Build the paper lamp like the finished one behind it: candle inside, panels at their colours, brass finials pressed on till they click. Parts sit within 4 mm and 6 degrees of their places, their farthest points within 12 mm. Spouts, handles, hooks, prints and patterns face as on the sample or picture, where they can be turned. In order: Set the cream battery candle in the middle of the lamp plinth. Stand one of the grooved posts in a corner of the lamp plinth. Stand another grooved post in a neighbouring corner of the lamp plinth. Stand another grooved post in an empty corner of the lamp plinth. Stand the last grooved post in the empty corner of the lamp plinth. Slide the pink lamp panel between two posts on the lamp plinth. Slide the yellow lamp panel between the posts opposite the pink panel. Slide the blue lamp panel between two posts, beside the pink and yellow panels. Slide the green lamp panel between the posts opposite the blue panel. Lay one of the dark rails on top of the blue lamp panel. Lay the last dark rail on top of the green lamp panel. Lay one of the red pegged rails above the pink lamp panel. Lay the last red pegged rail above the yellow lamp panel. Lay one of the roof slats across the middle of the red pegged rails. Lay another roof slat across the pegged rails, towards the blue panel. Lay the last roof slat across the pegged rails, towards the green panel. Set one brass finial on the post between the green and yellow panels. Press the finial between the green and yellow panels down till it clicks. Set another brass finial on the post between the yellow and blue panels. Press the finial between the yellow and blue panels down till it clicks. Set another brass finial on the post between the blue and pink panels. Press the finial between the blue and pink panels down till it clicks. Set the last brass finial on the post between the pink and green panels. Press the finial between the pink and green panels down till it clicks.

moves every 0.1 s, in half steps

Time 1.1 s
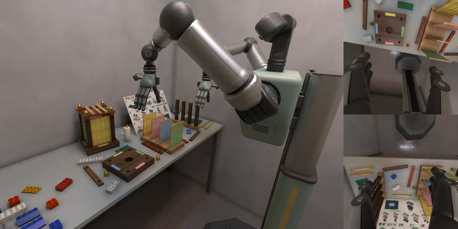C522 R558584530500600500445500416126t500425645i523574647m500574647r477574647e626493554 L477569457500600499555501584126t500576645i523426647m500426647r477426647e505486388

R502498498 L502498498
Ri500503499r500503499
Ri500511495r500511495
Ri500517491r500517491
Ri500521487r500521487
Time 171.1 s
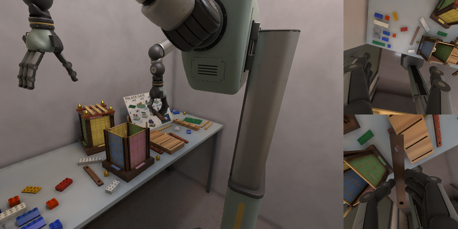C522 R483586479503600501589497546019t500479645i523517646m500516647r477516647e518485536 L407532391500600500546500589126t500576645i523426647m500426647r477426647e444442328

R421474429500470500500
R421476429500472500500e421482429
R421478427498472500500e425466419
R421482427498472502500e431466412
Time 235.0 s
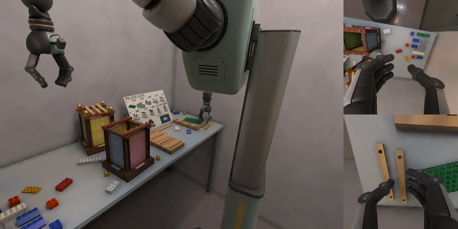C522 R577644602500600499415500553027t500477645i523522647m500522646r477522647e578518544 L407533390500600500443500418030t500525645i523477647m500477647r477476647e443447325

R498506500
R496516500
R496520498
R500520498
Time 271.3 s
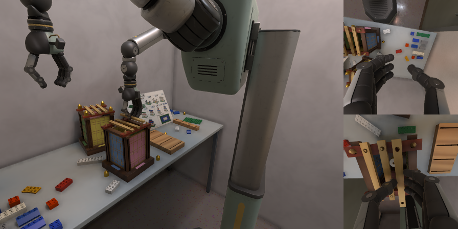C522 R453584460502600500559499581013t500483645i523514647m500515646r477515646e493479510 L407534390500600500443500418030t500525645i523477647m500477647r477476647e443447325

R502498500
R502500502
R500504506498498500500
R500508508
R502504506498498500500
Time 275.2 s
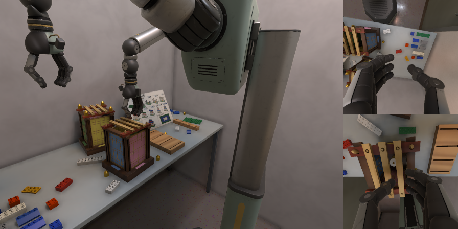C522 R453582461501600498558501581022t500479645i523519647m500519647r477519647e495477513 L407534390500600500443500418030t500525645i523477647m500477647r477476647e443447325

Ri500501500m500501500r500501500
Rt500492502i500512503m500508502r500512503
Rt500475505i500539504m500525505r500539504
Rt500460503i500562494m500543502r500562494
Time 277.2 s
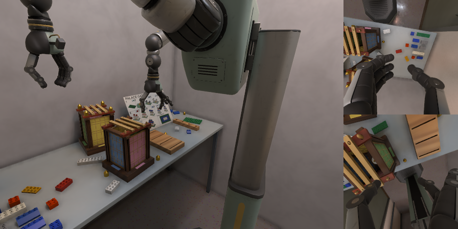C522 R481577470500600499585501552079t500446645i523601631m500544646r477602629e510474529 L407534390500600500443500418030t500525645i523477647m500477647r477476647e443447325

R554538518502530498500t500509500m500489500
R550550516502532498500t500509500m500489500
R542564512500534500500t500509500m500490500
R536578510500536500500t500509500m500495500
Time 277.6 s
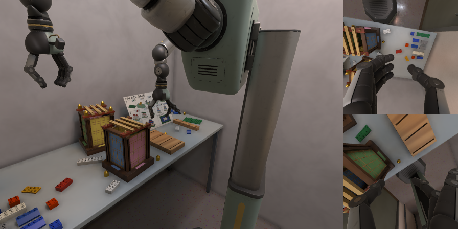C522 R490590473500600499595500530058t500455645i523601631m500531647r477602629e514483533 L407534390500600500443500418030t500525645i523477647m500477647r477476647e443447325

R530588508502536500500t500509500m500496500
R522592506502536500500t500509500
R516598504500536500500t500510500e502570494
R510604500500532500500t500504499m500493499r500500501e498570488
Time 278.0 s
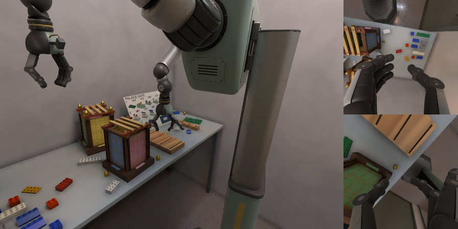C522 R494611474500600500600500503045t500465645i523601631m500529647r477602629e514498533 L407534390500600500443500418030t500525645i523477647m500477647r477476647e443447325

R508606500500522500500t500513497i500499501m500478494r500498502
R504600500500512500500t500502500i500502498m500501500r500500501
R500582498t500502500
R494566492
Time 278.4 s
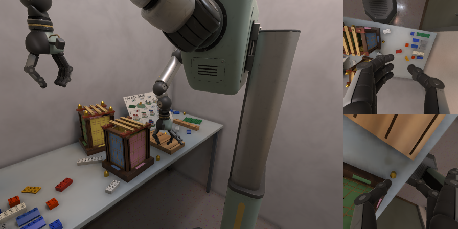C522 R494631474501600500600499495037t500470645i523601631m500525646r477602629e514513529 L407534390500600500443500418030t500525645i523477647m500477647r477476647e443447325

R482552480i500503497
R472544472
R472536474
R478526480500502500500
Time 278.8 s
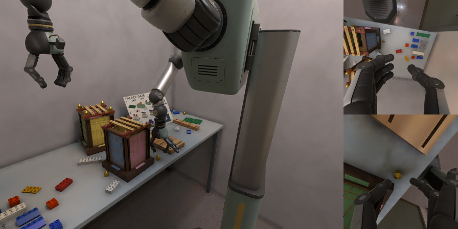C522 R488641469501600500600499495040t500470645i523601631m500528646r477602629e510520522 L407534390500600500443500418030t500525645i523477647m500477647r477476647e443447325

R490512488
hold
R502500502
hold
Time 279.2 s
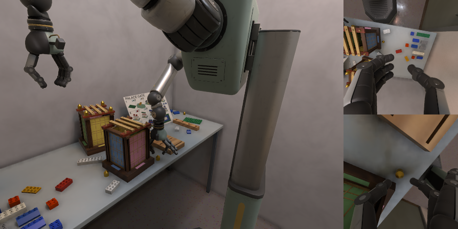C522 R487642468501600500600499495040t500470645i523601631m500528646r477602629e509522520 L407534390500600500443500418030t500525645i523477647m500477647r477476647e443447325

hold
R502506502
R500516504
R500526504
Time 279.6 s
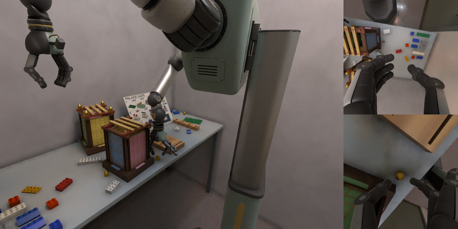C522 R487644469501600500600500495040t500470645i523601631m500528646r477602629e509523520 L407534390500600500443500418030t500525645i523477647m500477647r477476647e443447325

R502532504t500501500i500502498m500499500
R502530502t500502500m500496500
R502520500t500511497i500500499m500482495r500496503
R502510500t500502500i500503498m500498500r500500499
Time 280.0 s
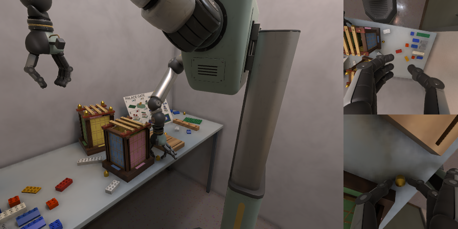C522 R487650469501600500600499495026t500475644i523599633m500519644r477600631e510527518 L407534390500600500443500418030t500525645i523477647m500477647r477476647e443447325

R502502500t500507499i500502498m500490498r500499501
Rt500497501i500504496m500507502r500503498
Rt500499501i500502498m500502501
Rt500501501m500500502
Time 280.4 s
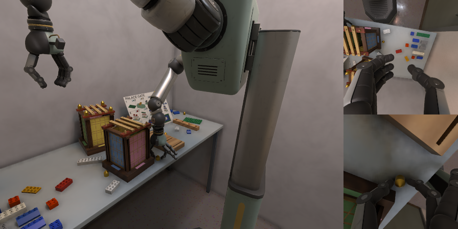C522 R487650469500600500600500495029t500475644i523602629m500521646r477603629e510527518 L407534390500600500443500418030t500525645i523477647m500477647r477476647e443447325

Rt500503501
Rt500504500m500496500
Rt500504500m500495500
Rt500505500m500495500
Rt500502500m500498500
Rt500510496i500498502m500483493r500498502
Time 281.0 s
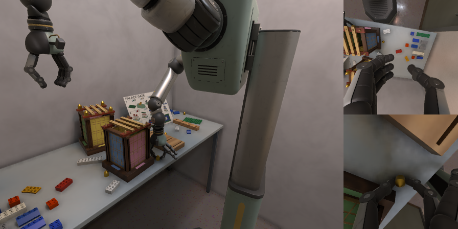C522 R487650469500600500600500495020t500479645i523602629m500517647r477603629e510527518 L407534390500600500443500418030t500525645i523477647m500477647r477476647e443447325

Rt500522490i500494505m500467481r500495504
Rt500530484m500457470r500492506
R502498500i500494505m500458471r500494505
R502490500t500530485i500494505m500458472r500494505e494490500
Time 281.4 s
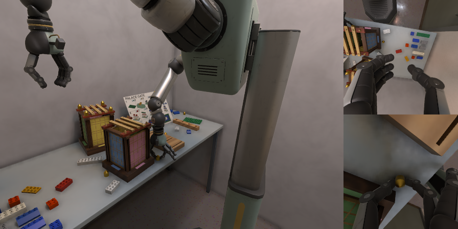C522 R487650469501600500600500495016t500481644i523596635m500515646r477596635e510527518 L407534390500600500443500418030t500525645i523477647m500477647r477476647e443447325

R502480500t500529485i500493505r500493505
R502470500i500493505
R502466500i500494504r500495503
R502468502i500494504r500495503
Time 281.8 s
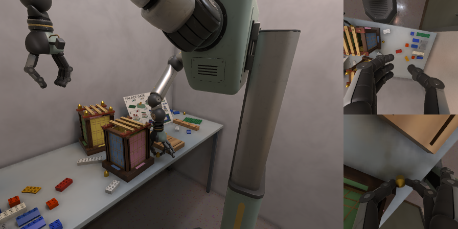C522 R487644469500600500600500495016t500481644i523588640m500515646r477589640e509523520 L407534390500600500443500418030t500525645i523477647m500477647r477476647e443447325

R502476502r500494503
R502486500
R502494500i500499500r500495502
Rr500495502
hold
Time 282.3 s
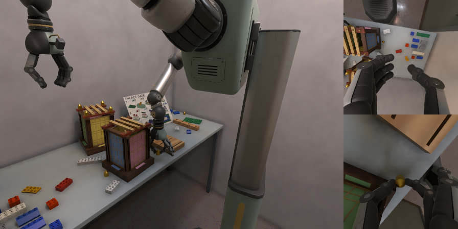C522 R487642469501600500600499495016t500481644i523584642m500515646r477580644e509521521 L407534390500600500443500418030t500525645i523477647m500477647r477476647e443447325

R502496502i500497501r500497502
R500490512i500496502r500498501
R500484526i500495502
R498476542
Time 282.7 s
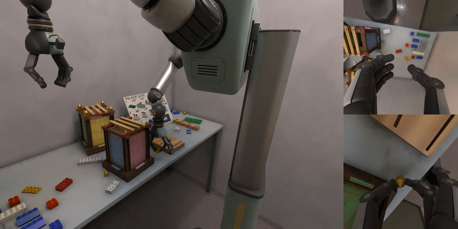C522 R486639473501600500600499495016t500481644i523580644m500515646r477578645e510520523 L407534390500600500443500418030t500525645i523477647m500477647r477476647e443447325

R498470552i500497501
R498466552
R498464546
R498456530500502500500
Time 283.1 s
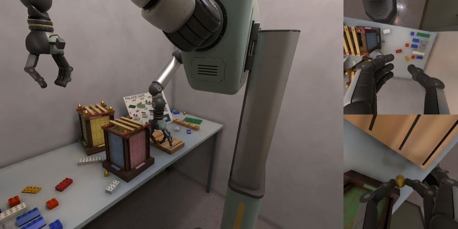C522 R486632483500600500600500494016t500481644i523578645m500515646r477577645e515513530 L407534390500600500443500418030t500525645i523477647m500477647r477476647e443447325

R496444514500504500500e502458514
R494428502500506500500
R488416498500508498500
R478408496500510498500
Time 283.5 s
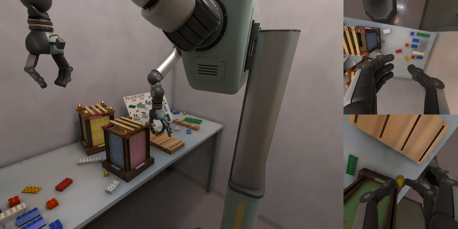C522 R483616484501600500599499489016t500481644i523578645m500515646r477577645e516503534 L407534390500600500443500418030t500525645i523477647m500477647r477476647e443447325

R468406494500512498500
R456410492500512498500
R446414490500514498500
R436424490500514498500e468452476 Le498500506
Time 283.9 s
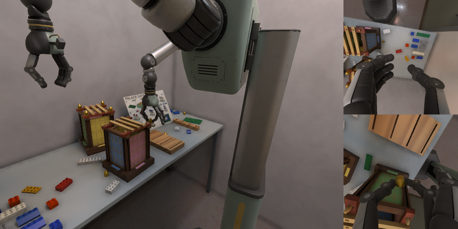C522 R473597482502600499598498479016t500481644i523578645m500515646r477578645e513492533 L407534390500600500443500418030t500525645i523477647m500477647r477476647e443447325

R428430489500514498500
R422436485498512498500
R418444485498512500500
R424456487500510500500e456472452
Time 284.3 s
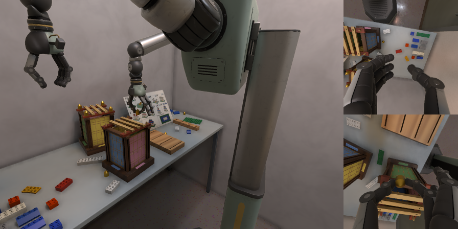C522 R455584479503600498595497470016t500481644i523578645m500515646r477578645e505484526 L407534390500600500443500418030t500525645i523477647m500477647r477476647e443447325

R434468488500508500500e460464452
R448484490500506500500e468478460
R464498494500504500500e476498470
R478510496500504500500e480510476
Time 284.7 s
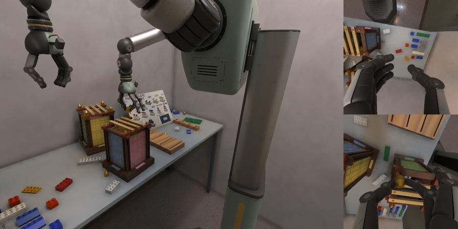C522 R444581477503600498594496466016t500481644i523578645m500515646r477578645e498479517 L407534389500600500443500418030t500525645i523477647m500477647r477476647e443447325

R490518500
R498512502
hold
hold
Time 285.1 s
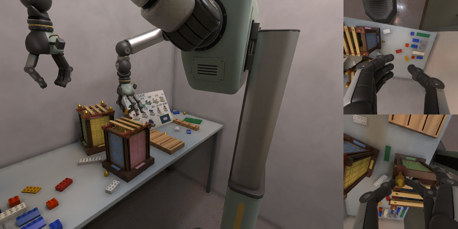C522 R443584477503600498594496465016t500481644i523578645m500515646r477578645e496481516 L407534390500600500443500418030t500525645i523477647m500477647r477476647e443447325

hold
R506506502500500504500
R508514504498500506500
R508516504
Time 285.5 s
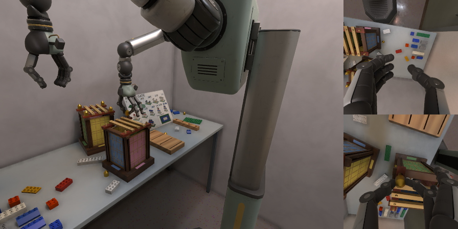C522 R443586477501600498594498465016t500481644i523578645m500515646r477578645e497482517 L407534389500600501443500418030t500525645i523477647m500477647r477476647e443447325

R504516504
R504518500
R504520498
R504512500
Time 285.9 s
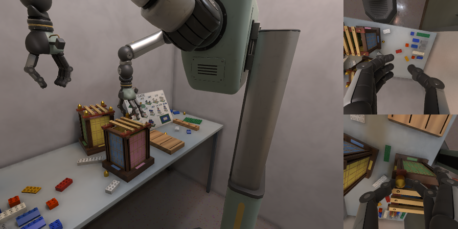C522 R443590477501600497594498465016t500481644i523578645m500515646r477578645e497484517 L407534390500600500443500418030t500525645i523477647m500477647r477476647e443447325

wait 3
Rt500522490m500466481
Rt500508497m500487495
Rt500499500m500500501
Rm500501500
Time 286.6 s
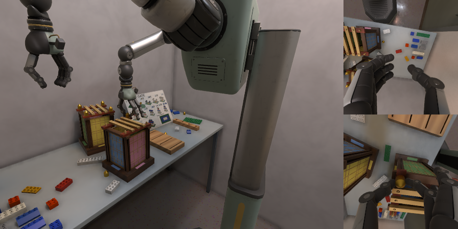C522 R444590477501600497594498465019t500480644i523578645m500517646r477578645e497485517 L407534390500600500443500418030t500525645i523477647m500477647r477476647e443447325

Rt500499500
hold
R504502502t500497500m500502500
Rt500496500m500503500
Rt500496500m500503500
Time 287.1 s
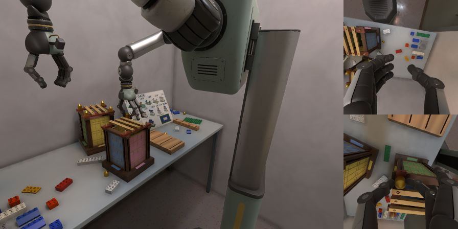C522 R444590477501600497594498465025t500477644i523578645m500519646r477578645e497485517 L407534390500600500443500418030t500525645i523477647m500477647r477476647e443447325

Ri500506497m500503500r500506497
R502496500i500513493m500503500r500515492
R502482500t500500501i500514492m500503500r500517490
R502468500t500499501i500519487m500499500r500519487
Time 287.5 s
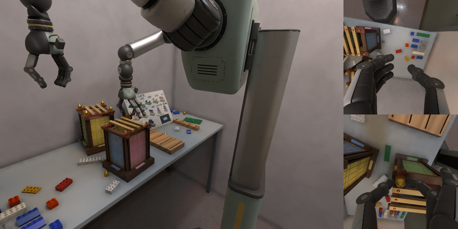C522 R443588477501600497594498465030t500475644i523591638m500523646r477592637e497484517 L407534390500600500443500418030t500525645i523477647m500477647r477476647e443447325

R504462502t500503501m500495500
R508466500t500507500m500491500
R506480500t500510500m500496500
Rt500505500m500496500
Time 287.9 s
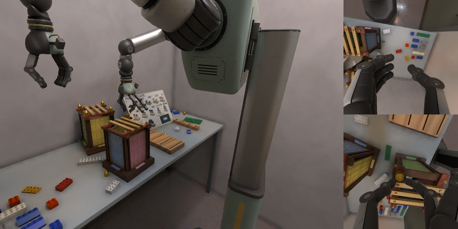C522 R444582477501600497594498465017t500481645i523602630m500516646r477602630e498480518 L407534390500600500443500418030t500525645i523477647m500477647r477476647e443447325

Rt500504500m500496500
Rt500504500
Rt500504500m500496500
Rt500504500m500496500
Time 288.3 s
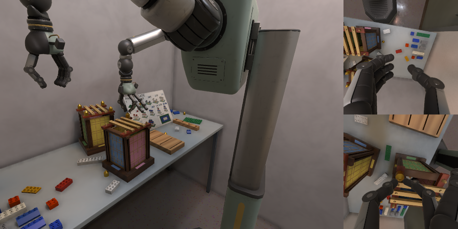C522 R444583477501600497594498465009t500485645i523602629m500512646r477602630e498480518 L407534390500600500443500418030t500525645i523477647m500477647r477476647e443447325

Rt500504500m500496500
Rt500504500m500496500
Rt500504500m500496500
Rt500504500m500496500
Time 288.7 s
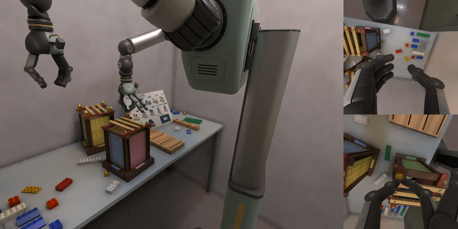C522 R444583477501600497594498465000t500490645i523602629m500507646r477602630e498480518 L407534390500600500443500418030t500525645i523477647m500477647r477476647e443447325

Rt500504500m500496500
R504500500t500501500m500499500
R504508500t500508497i500498502m500487494r500499501
R504514502t500518490i500495505m500472483r500496503
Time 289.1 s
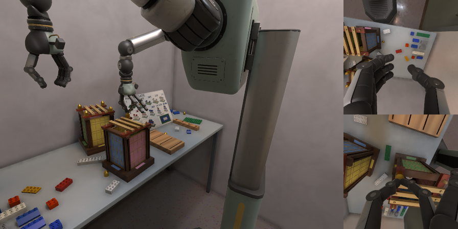C522 R444584477501600497594498465000t500492644i523601630m500504646r477602630e498481518 L407534390500600500443500418030t500525645i523477647m500477647r477476647e443447325

R502512504t500522488i500494505m500468479r500494505
Rt500515492i500494505m500477486r500494505
R504506504t500511495i500494505m500483491r500494505
R504508506t500507497i500495504m500489495r500494504
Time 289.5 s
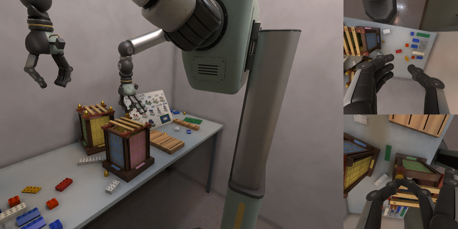C522 R444584477501600497594499465000t500493644i523595636m500504646r477595636e498482518 L407534389500600500443500418030t500525645i523477647m500477647r477476647e443447325

R506510506t500504499i500499500m500493498r500499501
R506514504i500503497m500493497r500502498
R506520504r500502498
R506522504i500502499r500503497
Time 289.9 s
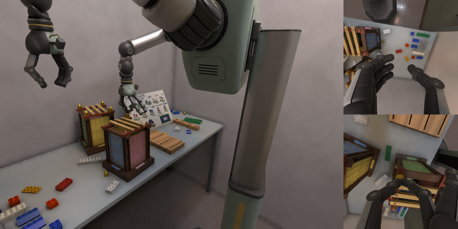C522 R444585478500600497594499465000t500493644i523596635m500505646r477592638e498482518 L408533389500600501443500418030t500525645i523477647m500477647r477476647e443447325

hold
hold
Rt500503499i500502498r500506495
hold
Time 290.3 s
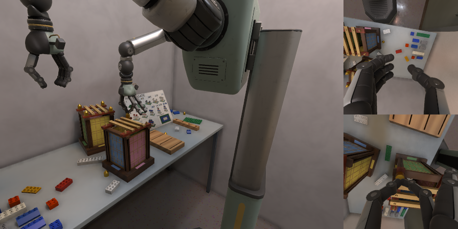C522 R444585478500600497594499465000t500493644i523596635m500505645r477593637e498482518 L407534389500600501443500418030t500525645i523477647m500477647r477476647e442447326

hold
R508522504
R508524504
hold
R506524504
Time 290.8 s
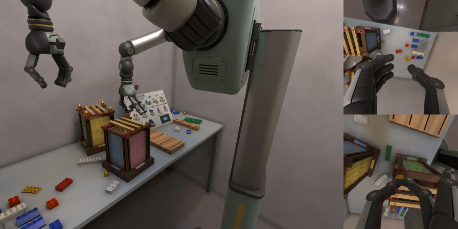C522 R444585478500600497594499465000t500493644i523595636m500505645r477594636e498482518 L408534389500600501443500418030t500525645i523477647m500477647r477476647e442447326

R506524504
hold
R508522504
R506514504
R506504502r500504497
R504494502t500501500m500496499
